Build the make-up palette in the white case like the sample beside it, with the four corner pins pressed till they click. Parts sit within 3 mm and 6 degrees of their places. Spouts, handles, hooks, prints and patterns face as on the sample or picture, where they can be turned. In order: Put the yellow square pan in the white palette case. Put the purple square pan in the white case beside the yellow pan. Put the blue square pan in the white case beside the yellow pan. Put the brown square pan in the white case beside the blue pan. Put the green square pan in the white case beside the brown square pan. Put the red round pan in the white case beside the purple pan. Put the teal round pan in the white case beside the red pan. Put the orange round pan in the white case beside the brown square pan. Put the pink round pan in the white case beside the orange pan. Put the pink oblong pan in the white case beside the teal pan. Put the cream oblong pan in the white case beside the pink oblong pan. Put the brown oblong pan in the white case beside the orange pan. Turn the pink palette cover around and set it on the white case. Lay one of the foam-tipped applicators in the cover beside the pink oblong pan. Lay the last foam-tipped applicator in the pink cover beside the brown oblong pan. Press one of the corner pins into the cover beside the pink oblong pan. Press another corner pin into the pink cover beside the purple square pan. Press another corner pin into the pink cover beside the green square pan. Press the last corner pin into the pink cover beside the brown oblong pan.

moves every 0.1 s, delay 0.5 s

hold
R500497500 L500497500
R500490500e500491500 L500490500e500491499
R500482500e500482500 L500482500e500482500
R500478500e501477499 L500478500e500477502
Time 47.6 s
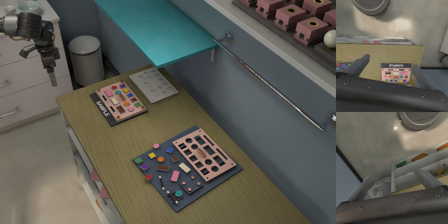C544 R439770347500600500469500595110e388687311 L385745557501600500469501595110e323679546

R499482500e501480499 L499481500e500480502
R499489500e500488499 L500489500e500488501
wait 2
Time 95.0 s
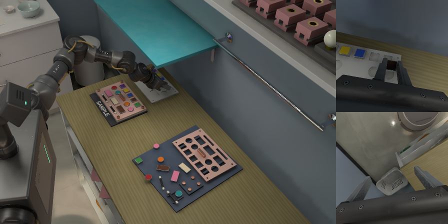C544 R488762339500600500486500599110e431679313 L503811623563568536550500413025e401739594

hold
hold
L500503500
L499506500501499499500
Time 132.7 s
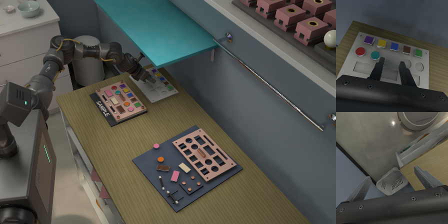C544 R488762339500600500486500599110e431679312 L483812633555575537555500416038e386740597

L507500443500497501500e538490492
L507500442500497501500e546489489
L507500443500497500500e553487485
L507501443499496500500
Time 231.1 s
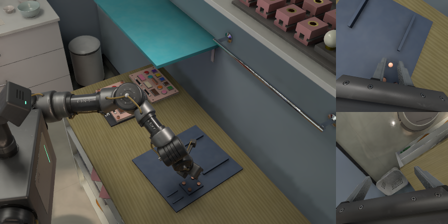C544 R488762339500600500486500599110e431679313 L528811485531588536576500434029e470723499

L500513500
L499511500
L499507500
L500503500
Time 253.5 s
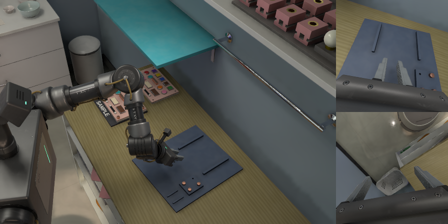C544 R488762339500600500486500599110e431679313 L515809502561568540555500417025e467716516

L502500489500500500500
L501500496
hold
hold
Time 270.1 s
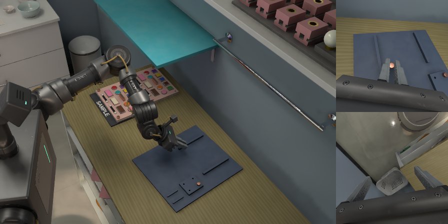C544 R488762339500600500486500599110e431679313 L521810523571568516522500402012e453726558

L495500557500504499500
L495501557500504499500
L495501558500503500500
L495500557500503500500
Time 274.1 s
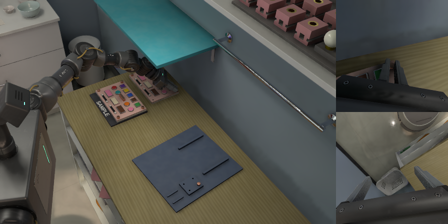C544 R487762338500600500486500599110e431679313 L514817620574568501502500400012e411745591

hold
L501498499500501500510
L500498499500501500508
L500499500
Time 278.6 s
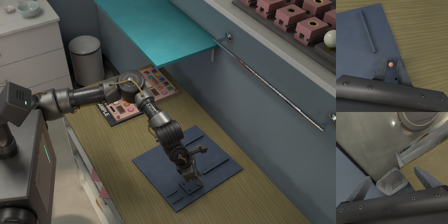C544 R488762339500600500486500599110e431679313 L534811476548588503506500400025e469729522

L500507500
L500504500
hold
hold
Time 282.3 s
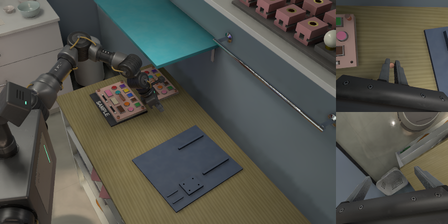C544 R488762339500600500486500599110e431679313 L495811581547588511523500403012e408732592

L496505511
hold
hold
hold
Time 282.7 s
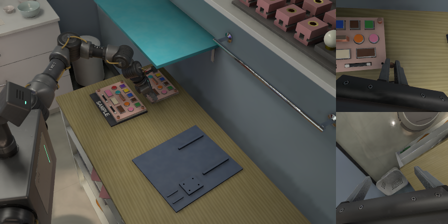C544 R488762339500600500486500599110e431679313 L487811600546588512526500403012e396735595

hold
hold
L500501499499500500500
L500502499
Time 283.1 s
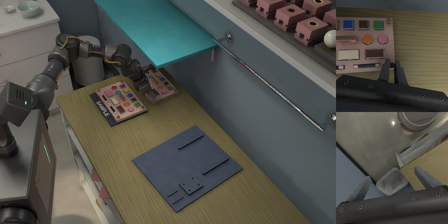C544 R488762339500600500486500599110e431679313 L486813604546588513527501404012e394736596

L500505500
L500507500
L500508500
L500508500
L500508500
L500510500
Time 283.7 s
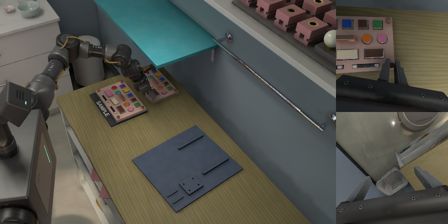C544 R488762339500600500486500599110e431679313 L486813604546588513527500404012e394736596

L501512500
L502513500
hold
hold
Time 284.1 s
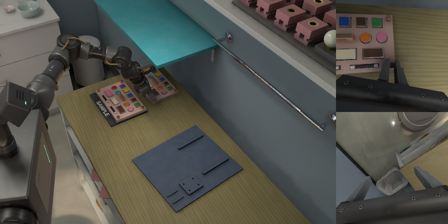C544 R488762339500600500486500599110e431679313 L486816604546588513527500404012e395737596

hold
L500506500
L499503500
L500501500
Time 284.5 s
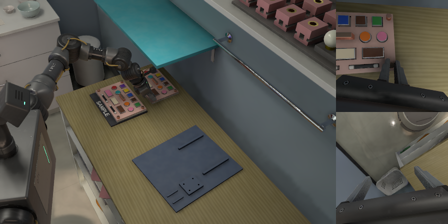C544 R487762338500600500486500599110e431679313 L486817604547587514527500404012e395737596

L500499499
hold
hold
L500498499500500500510
L500498499500500500508
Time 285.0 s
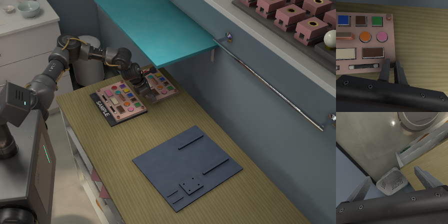C544 R487762339500600500486500599110e431679313 L486817604547587514527500404012e395737596

hold
L500500500
L500499501
L500494500
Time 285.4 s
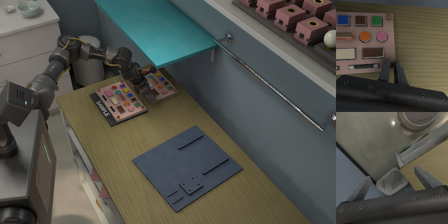C544 R488762339500600500486500599110e431679313 L486817604546588513527500404012e395737596

L499486499500500500540
L496478496
L492471492
L487464488
L484460485
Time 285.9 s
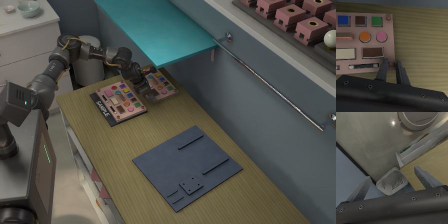C544 R488762339500600500486500599110e431679313 L486817604546588513527500404020e395737596

L486465487
L490475490
L495488495
L498496498
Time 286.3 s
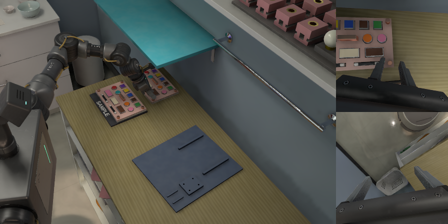C544 R488762339500600500486500599110e431679313 L484809602546588513527500404043e392735596

hold
L500500500
hold
hold
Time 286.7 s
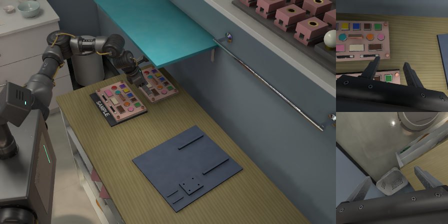C544 R488762339500600500486500599110e431679313 L479795597546588513527500404060e387733597

hold
hold
hold
hold
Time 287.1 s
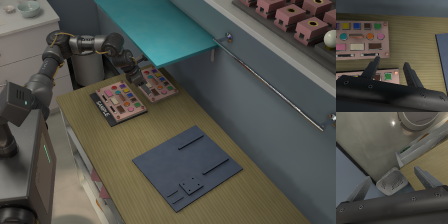C544 R488762339500600500486500599110e431679313 L479794597546588513527500404060e387733597

hold
hold
hold
hold
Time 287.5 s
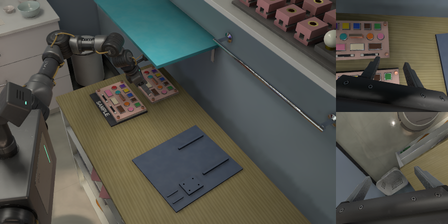C544 R488762339500600500486500599110e431679313 L479794597546588513527500404060e387733597

hold
hold
hold
hold
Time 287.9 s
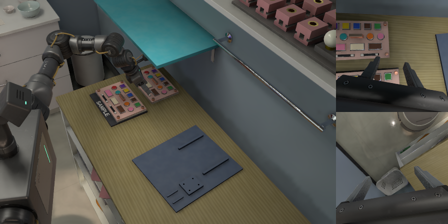C544 R488762339500600500486500599110e431679313 L479794597546588513527500404060e387733597

done
